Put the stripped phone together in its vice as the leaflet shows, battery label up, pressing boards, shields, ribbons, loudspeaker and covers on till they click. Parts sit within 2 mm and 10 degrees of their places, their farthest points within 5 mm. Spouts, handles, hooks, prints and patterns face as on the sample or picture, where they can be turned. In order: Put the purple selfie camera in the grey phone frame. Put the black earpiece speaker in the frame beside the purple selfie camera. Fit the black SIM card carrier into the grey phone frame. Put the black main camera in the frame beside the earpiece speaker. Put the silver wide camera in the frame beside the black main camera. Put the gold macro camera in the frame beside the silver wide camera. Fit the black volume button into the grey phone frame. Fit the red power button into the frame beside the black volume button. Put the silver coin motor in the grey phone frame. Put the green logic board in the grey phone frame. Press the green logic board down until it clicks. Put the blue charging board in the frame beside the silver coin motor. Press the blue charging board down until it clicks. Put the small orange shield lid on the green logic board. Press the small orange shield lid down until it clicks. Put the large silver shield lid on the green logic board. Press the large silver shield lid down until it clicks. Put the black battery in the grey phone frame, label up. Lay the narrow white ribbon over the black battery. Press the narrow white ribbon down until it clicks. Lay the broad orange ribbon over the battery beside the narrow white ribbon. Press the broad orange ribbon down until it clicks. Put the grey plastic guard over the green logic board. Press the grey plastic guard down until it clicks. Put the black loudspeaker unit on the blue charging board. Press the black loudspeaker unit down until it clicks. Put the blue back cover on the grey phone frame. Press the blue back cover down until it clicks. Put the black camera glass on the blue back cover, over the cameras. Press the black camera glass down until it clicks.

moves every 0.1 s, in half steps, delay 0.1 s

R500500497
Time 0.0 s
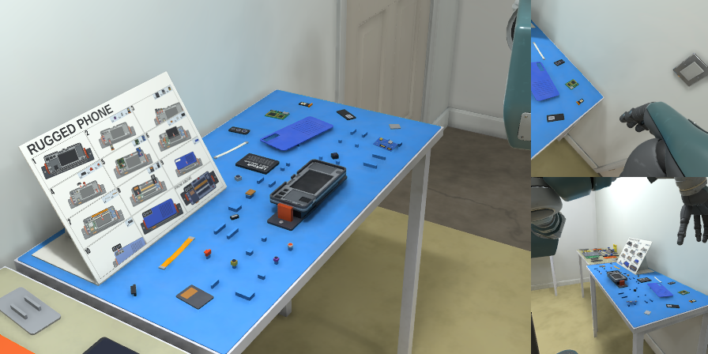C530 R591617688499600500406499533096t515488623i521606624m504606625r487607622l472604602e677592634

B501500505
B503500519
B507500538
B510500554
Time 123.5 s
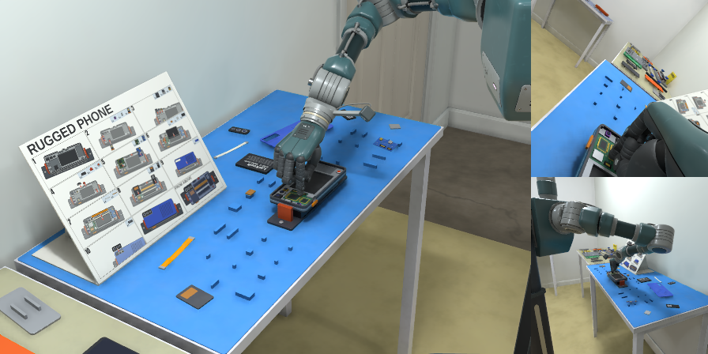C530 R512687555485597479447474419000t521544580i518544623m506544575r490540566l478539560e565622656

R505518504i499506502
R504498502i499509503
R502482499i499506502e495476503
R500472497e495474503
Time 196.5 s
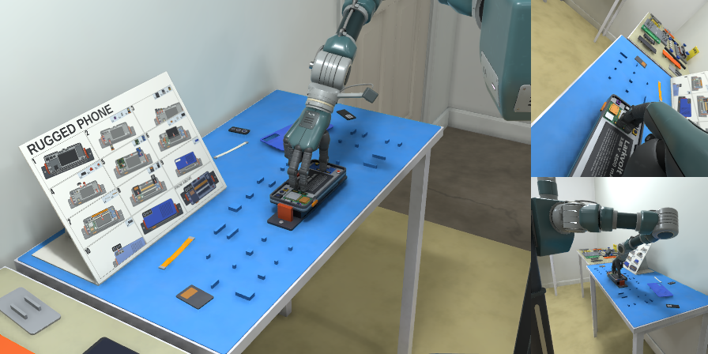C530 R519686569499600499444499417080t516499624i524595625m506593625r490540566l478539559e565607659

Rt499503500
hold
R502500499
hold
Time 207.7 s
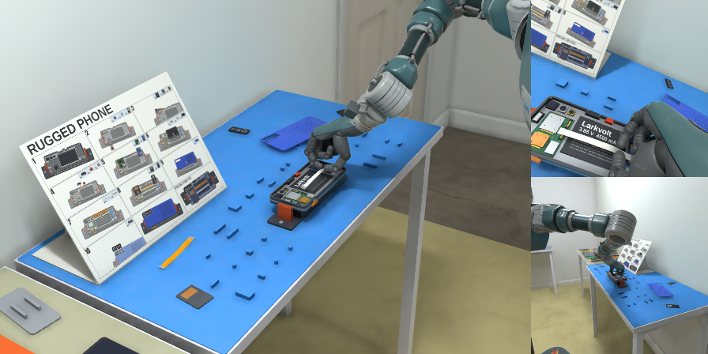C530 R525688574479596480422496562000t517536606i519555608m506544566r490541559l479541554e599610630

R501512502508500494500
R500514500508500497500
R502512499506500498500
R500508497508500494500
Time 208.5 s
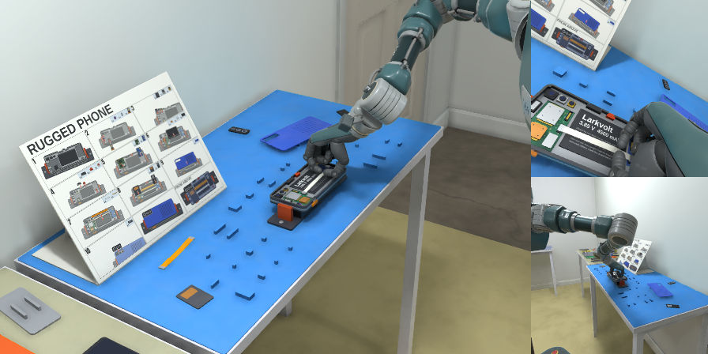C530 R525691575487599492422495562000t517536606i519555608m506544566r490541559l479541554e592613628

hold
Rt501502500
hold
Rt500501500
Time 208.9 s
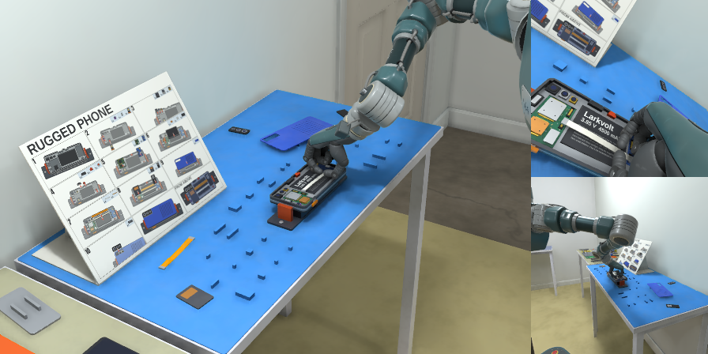C530 R525691575491600497422494562000t517537605i519555608m506544566r490541559l479541554e589613627

Ri500499500
Rt500499499i500501500
Rt500498500i500502500
Rt500497500i500503500
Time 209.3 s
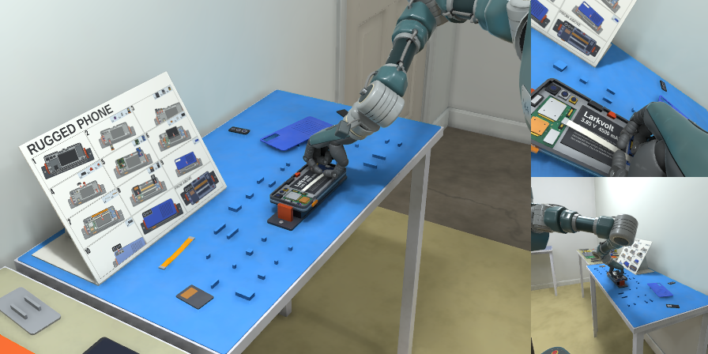C530 R525691575491600497421494562000t517537605i519555608m506544566r490541559l479541554e589613627

Rt500496501i499505500m500500502r500500502l500500502
Rt500498501m500499505r500499504
Ri499503500m500500506r500499504
R500500497m500500505r500500504l500500502
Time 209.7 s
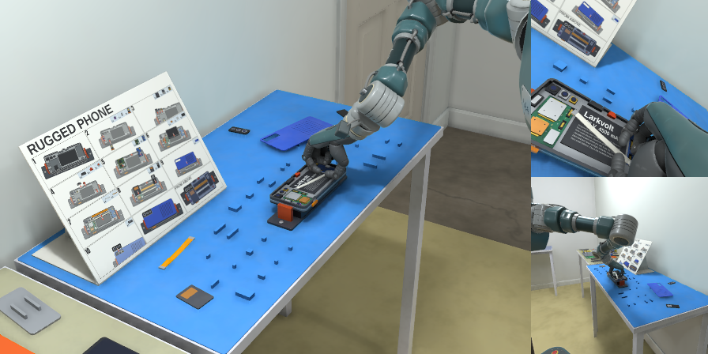C530 R525691575491600497421494562004t517533606i518560608m506544569r490541561l478541555e589613627

R499488496503500500500m500500502r500500502
R499476491504500502500m500500502r500500502
R496472481512500506500l500499501
R494474470517500510500l501498503
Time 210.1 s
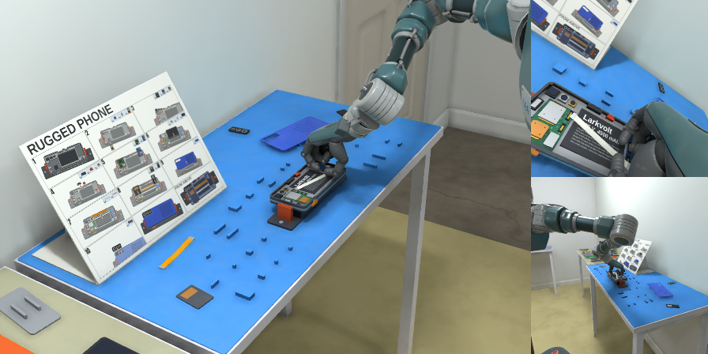C530 R525689574490599499422493562004t517533606i518561608m506543573r490540565l478541557e588613627

R492478464519500513500e444510473
R494484467518502512500
R496490481
R500498493504500502500
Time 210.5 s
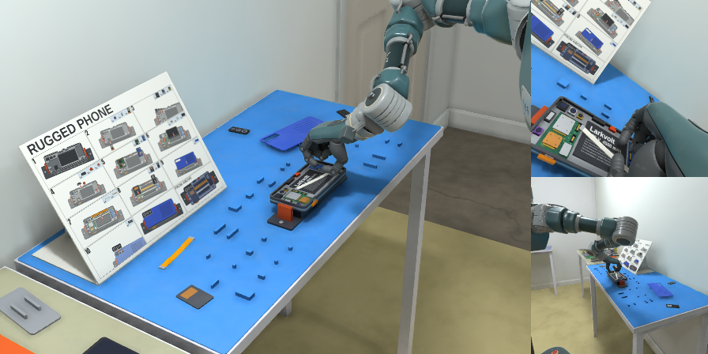C530 R523684568482598511423479560004t517533606i518561608m506544574r490540566l479539560e578615622

hold
hold
hold
hold
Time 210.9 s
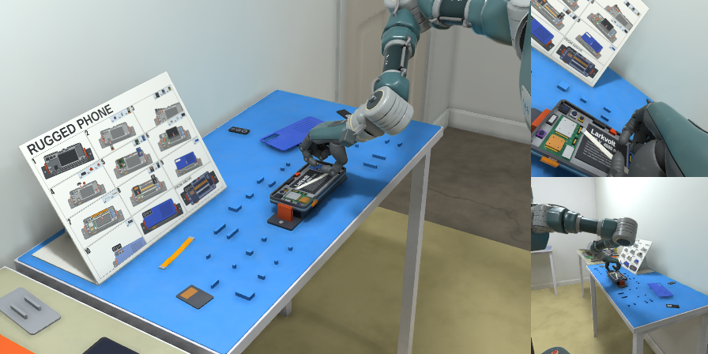C530 R523683568481597513423477560004t517533606i518561608m506544574r490540566l479539560e577615621

hold
R505488511497510495500
R511478522490522490500
R515490536484534484500
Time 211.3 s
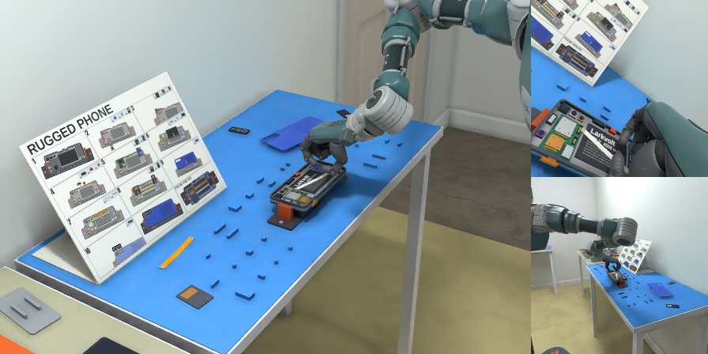C530 R523682569483598512425479562004t517533606i518561608m506544574r490540566l479539560e578615621

R519514541480540482500
R515538531486530488500
R508550511
R503536500
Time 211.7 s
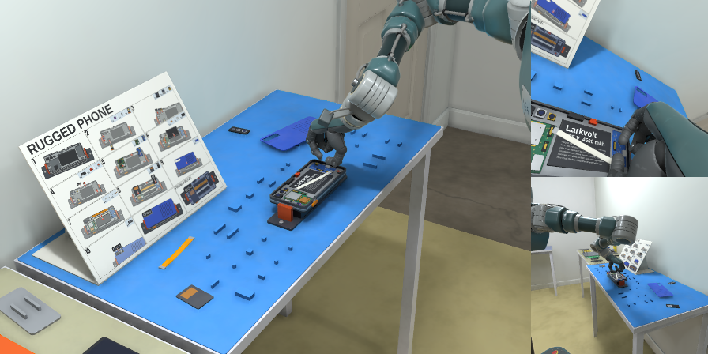C530 R526684576495600503440495580004t517533606i518561608m506544574r490540566l479539560e582614624

R500514497
hold
hold
R502506499
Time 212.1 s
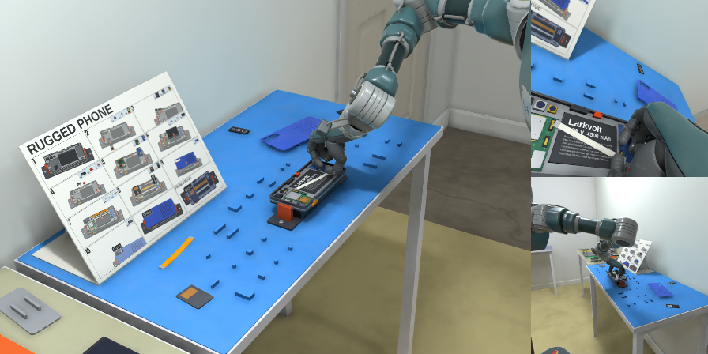C530 R526689576495600503441495581004t517533606i518561608m506544574r490540566l479539560e582616623

R502512499501500502500
R502518499
R502518499
R502512499
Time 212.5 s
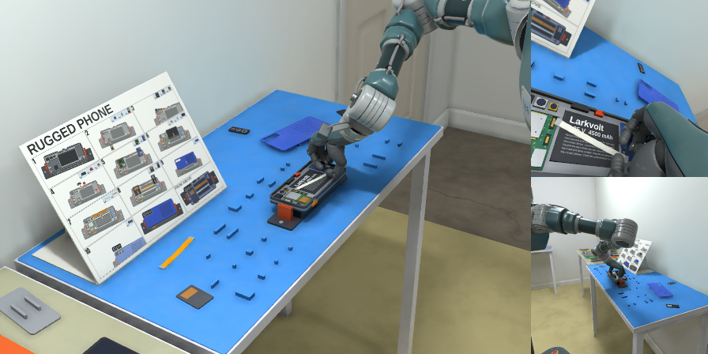C530 R526691576495600503441494580004t517533606i518561608m506544574r490540566l479539560e581617623

hold
hold
Rt501504501i501495500
hold
Ri501495500
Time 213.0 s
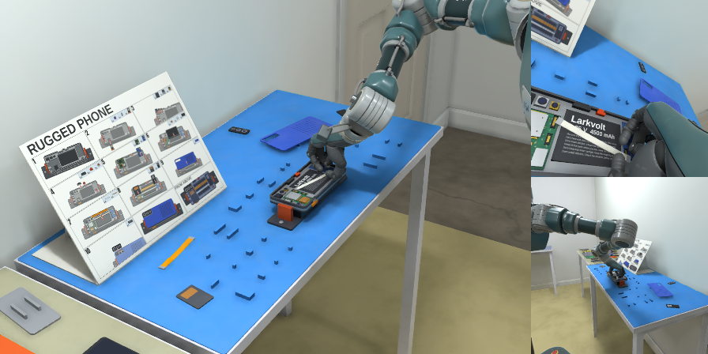C530 R526692576495600503441495580003t517534606i518560608m506544574r490540566l479539560e581617623

Ri500495500
Rt500502500i500495500
Rt500503500i500496500
Rt500500499i500498499l500500499
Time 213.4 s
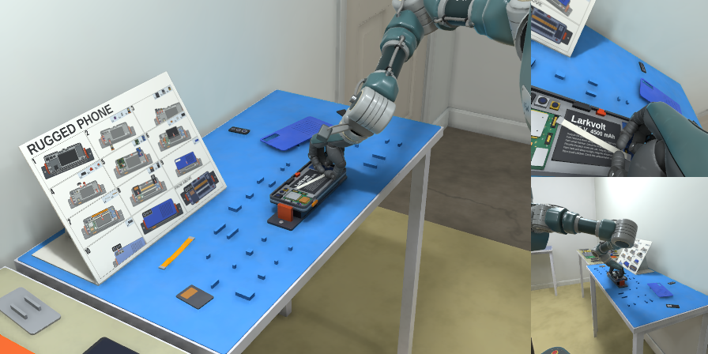C530 R526692576495600503441495580000t517536607i519554609m506544574r490540566l479539560e581617623

Rt501502498i501497498m500500497r500500497l500500498
Rl500500497
Rt500504498i500496498m500500497r500500497
Rt500504499m500500497r500500497l500500497
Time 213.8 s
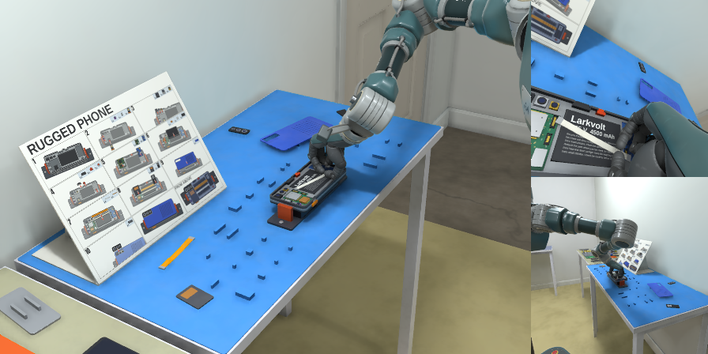C530 R526692576495600503441494580000t518536606i519554608m506544571r491540563l479539557e581617623

hold
Ri501496498m500500497r499501498l500501498
R504506499498500501500
R504502499495500506500e508490504
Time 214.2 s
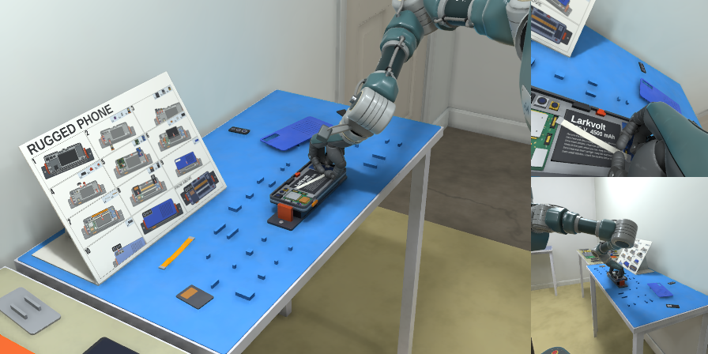C530 R526692576495600503441495580000t518536606i519554608m507544568r490540561l479540555e581617623

R504500499491500509500m500500499r500501498l500501499e517488510
R503498500491500509500
R503496500491500509500
R502496499493500510500
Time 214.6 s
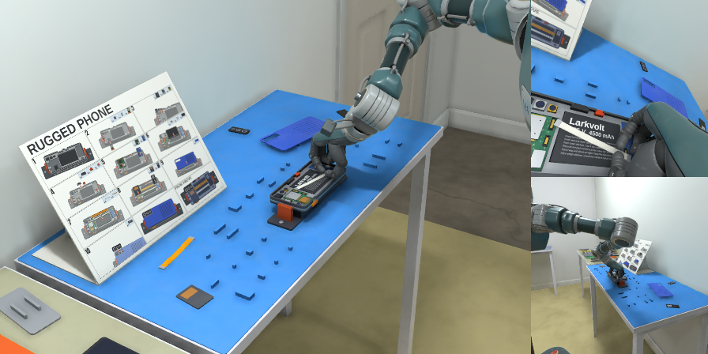C530 R526691576489599497441496581000t518536607i519553608m507544567r490541559l478541554e584615625

R503496500491500511500
R503496500490500510500
R503494500490500510500
R502496499491498509500
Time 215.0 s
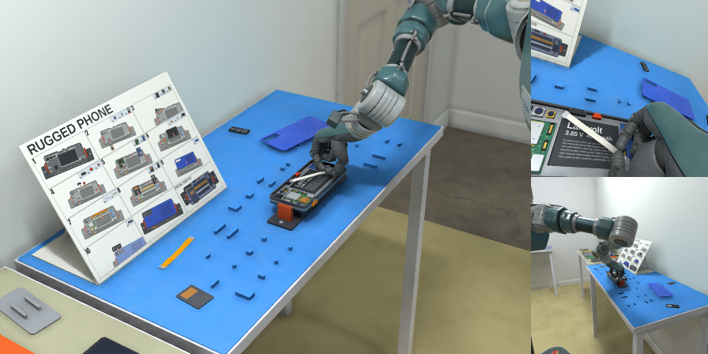C530 R526690576482598490441498581000t518536607i519553608m507544567r490542559l478541553e589614627

R502498499493498507500
hold
hold
hold
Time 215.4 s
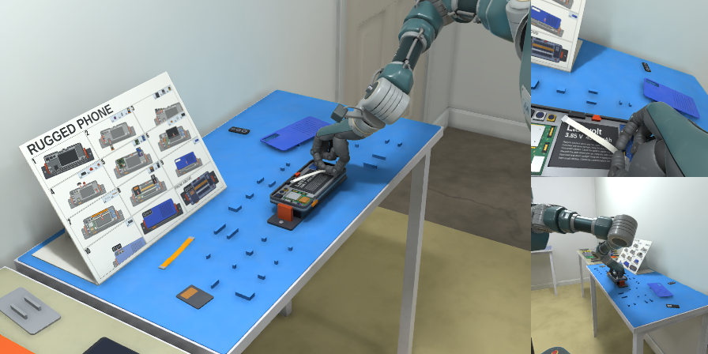C530 R526690576478597486441499580000t518536607i519553608m507544567r490542559l478541553e593614628

R499498498500490497500
R499496498501478494500
R497498500503470493500
R496500498503466493500
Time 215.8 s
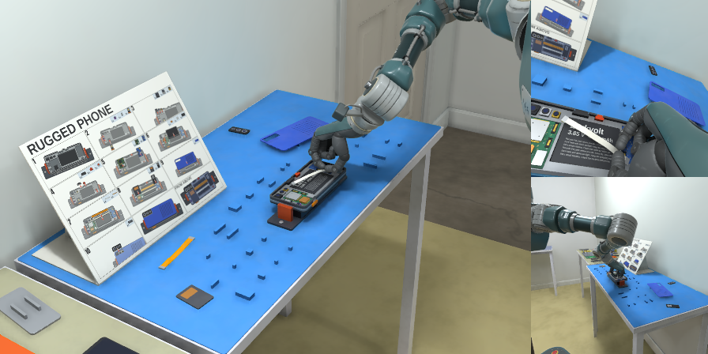C530 R526689576482597484433500574000t518536607i519553608m507544567r490542559l478541553e595612629

R496502498503466493500
R498502497501466494500
R498504497501468494500
R499504498501474494500
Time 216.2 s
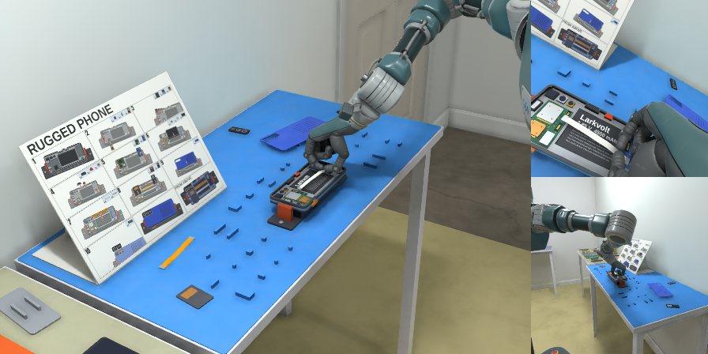C530 R525689576491598483416502555000t518536607i519553608m507544567r490542559l478541553e599610630

R499504498500484497500
hold
hold
hold
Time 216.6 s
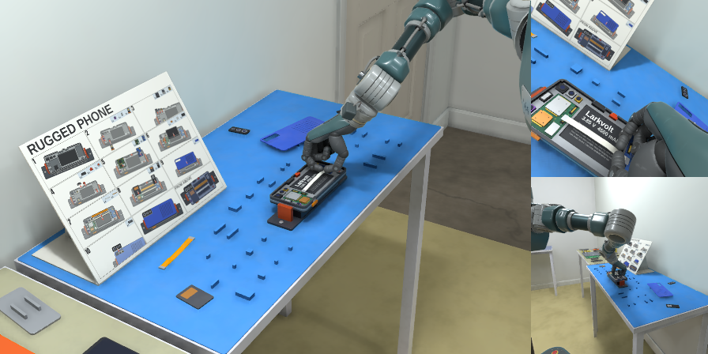C530 R525690576495598482411504546000t518536607i519553608m507544567r490542559l478541553e601609631

hold
R502502499499500496500
R500502500499500491500
R499504498500500490500
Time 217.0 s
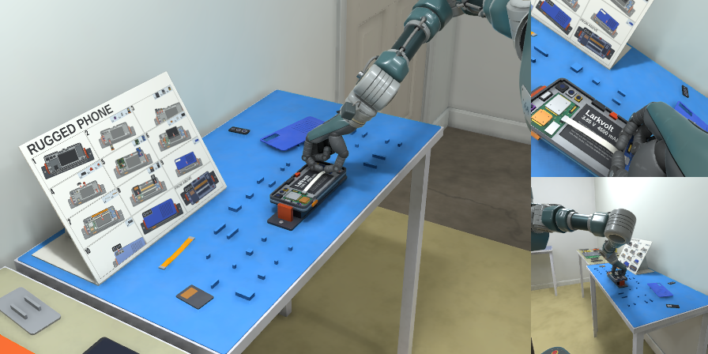C530 R525690576497598482412506546000t518536607i519553608m507544567r490542559l478541553e601609631

R500504497505500494500
R499504496510500493500
R499504496511500492500
R499504496513500491500
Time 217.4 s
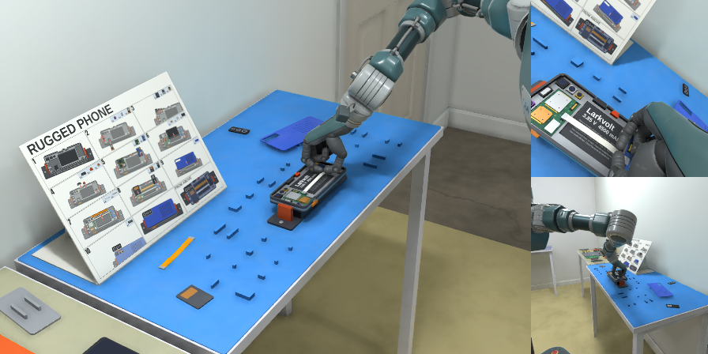C530 R525691576503599486412509547000t518536607i519553608m507544567r490542559l478541553e598610630

R500504497516500491500e467498491
R500502497511498495500
hold
hold
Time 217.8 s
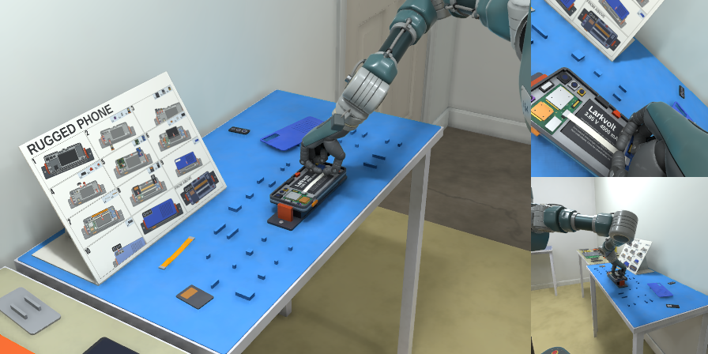C530 R525691576508600495412509547000t517536607i519553608m507544567r490542559l478541553e592610628

hold
hold
hold
Ri500498499r500500501
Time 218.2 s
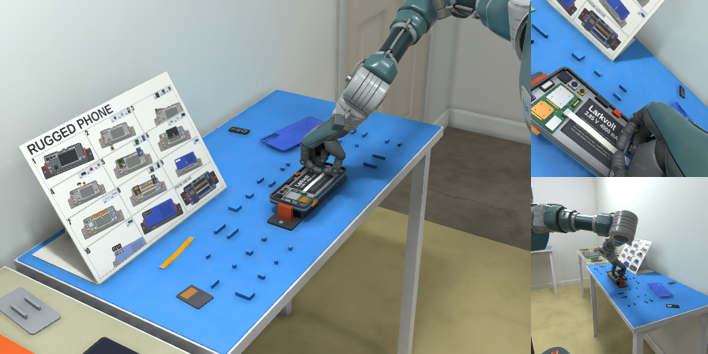C530 R525691576508600495412509547000t517536607i519553608m507544567r490542559l478541553e592610628

Rt500500499i499502500m500500503r500500502l500500502
Rt500498499i499507500m500501504r500500504l501498505
Rt500496500i499508500m500500504r500499503
Rm499501503r500500502
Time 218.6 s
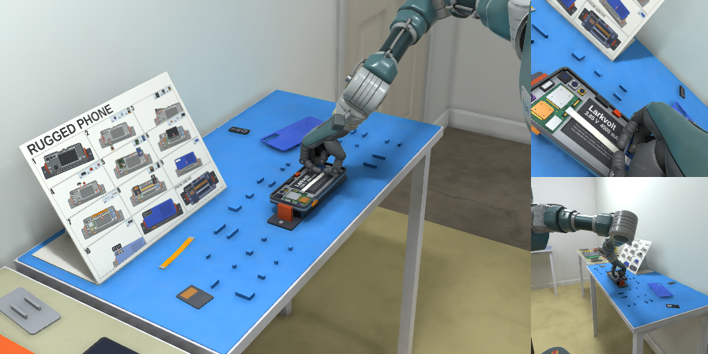C530 R525691576508600494412509547000t517536606i518557608m507544570r490541562l479539557e592610628

Rr500500502l500500502
Rm500500502r500500502
Rr500500502
hold
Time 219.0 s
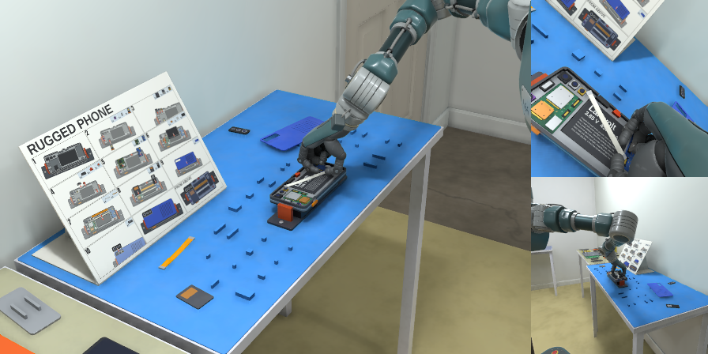C530 R525691576508600494412509547005t517533607i518561608m506544573r490541565l479539559e592610628

Rm500499501r500499501
hold
hold
R502492499501506502500
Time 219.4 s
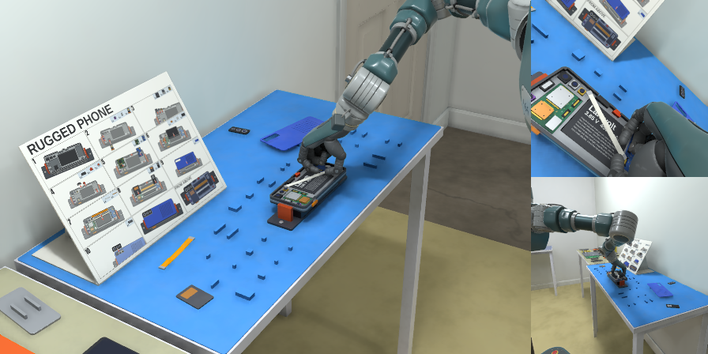C530 R525691576508600494412509547005t517533607i518561608m506543574r490540566l479539560e592610628

R503482500502512503500
R506486501503520505500
R506496501503526505500
R506502501506530505500
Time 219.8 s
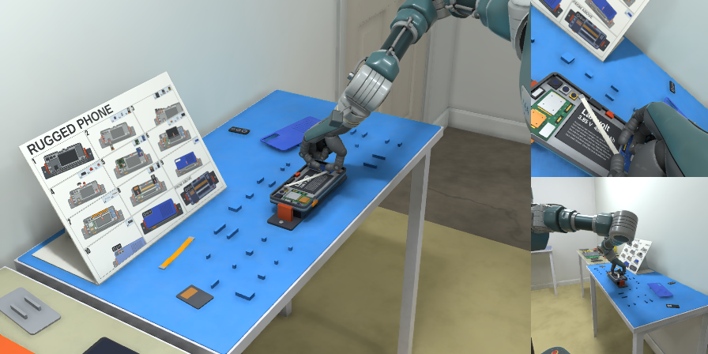C530 R526689577505600495418507556005t517533607i518561608m506543574r490540566l479539560e592610628

R504500502506530505500
R506502501506530505500
R507502503506530505500
R506502501506530505500
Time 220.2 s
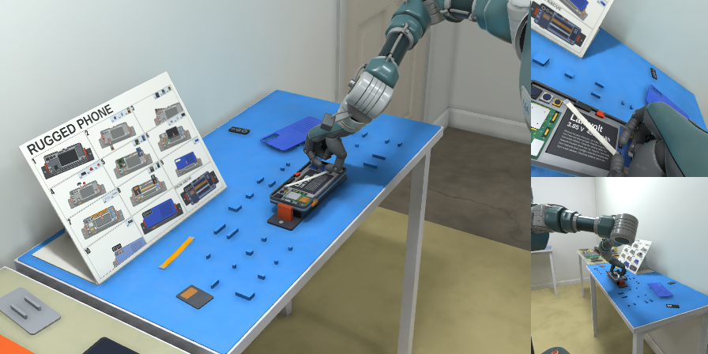C530 R526689577500600498432501573005t517533607i518561608m506543574r490540566l479539560e587612626

R504502502506530505500
R506506501505526504500
R504508499504522502500e478504489
R502506499
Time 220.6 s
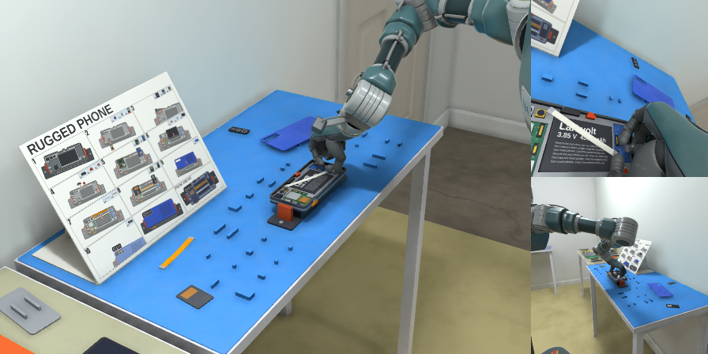C530 R527689578497600502448497586005t517533607i518561608m506543574r490540566l479539560e582615624

R502502499501504502500
hold
hold
hold
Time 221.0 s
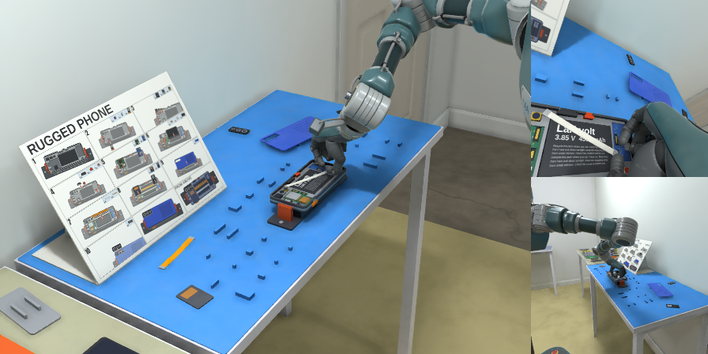C530 R527690579496600503452496587005t517533607i518561608m506543574r490540566l479539560e580615623

R500508497
R500514497
R502512499500502500500
hold
hold
